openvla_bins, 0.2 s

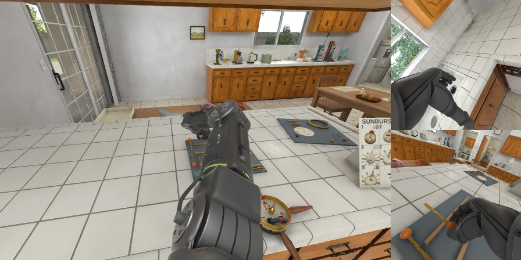R 36 43 909, -15 63 77, 92 -20 34, 15, tips 13 24 104, 20 51 105, 5 52 105, -8 33 50, -17 32 46. L -454 295 -54, 0 87 50, 98 11 -19, 81, tips 13 10 103, 18 -89 104, 3 -90 105, -11 -90 102, -24 -88 86. Base. Head -77 30. Camera 572, 0 -87 -50

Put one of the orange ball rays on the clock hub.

151 105 109 128 128 128 1 128 128 128 128 128 128 128 128 128 128 128 128 128 128 128 128 128 128 128 128 128 255 128 128 128 128 128 128 128 128 128 128 128 128 128 128 128 128 128 128 128 128
